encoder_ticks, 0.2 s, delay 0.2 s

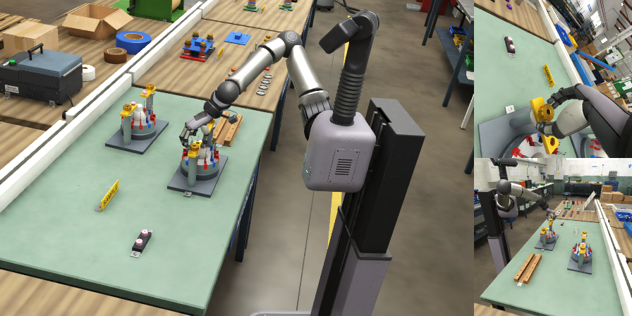R joints 160 52 20 129 -96 -38 55, 452 -162 170, -1 0 -100, 98 22 -1, 35, tips 13 15 104, 20 63 105, 6 63 105, -8 34 56. Torso joints 775. Base. Camera 536 1289 1000, -13 -85 -51, -99 9 11
3870,2638,2272,3516,960,1618,2670,35,13,15,104,20,63,105,6,63,105,-8,34,56,775,0,0,2048

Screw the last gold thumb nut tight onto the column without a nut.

3676,2796,2475,3360,1378,1528,1771,35,13,15,104,20,63,105,6,63,105,-8,34,56,775,0,0,2048
